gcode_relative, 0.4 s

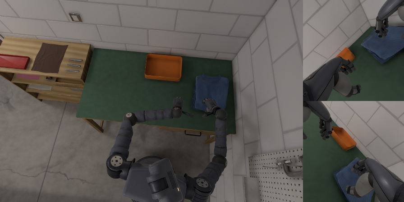R 654 -239 1023, 9 4 -99, 87 48 10, 45, tips 15 17 125, 21 77 125, 4 77 125, -12 77 121, -28 79 109. L 608 -44 1023, 10 0 -99, -99 2 -10, 45, tips 15 -17 124, 21 -77 126, 4 -77 125, -13 -77 122, -27 -79 110. Base. Camera 88 40 2361, 35 9 -93, 27 -96 0

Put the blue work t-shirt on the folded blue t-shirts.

M2
